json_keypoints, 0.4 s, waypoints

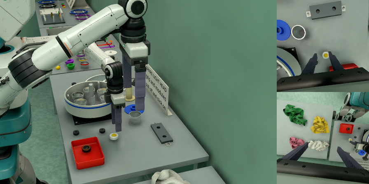R 462 -423 404, 0 0 -100, 0 100 0, 128. L 482 -59 61, 0 0 -100, 4 -100 0, 50. Camera 246 -1251 866, 24 85 -47, 96 -27 0
{"right": {"points": [461.8, -423.1, 523.5, 461.8, -497.0, 403.5, 462.0, -349.0, 403.6]}, "left": {"points": [482.1, -58.7, 181.2, 483.2, -94.0, 61.2, 480.4, -23.7, 61.2]}}

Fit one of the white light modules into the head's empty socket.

{"right": {"points": [461.9, -423.2, 523.5, 462.0, -497.1, 403.5, 462.1, -349.1, 403.6]}, "left": {"points": [464.8, -72.3, 172.2, 465.7, -107.6, 52.2, 462.9, -37.3, 52.1]}}
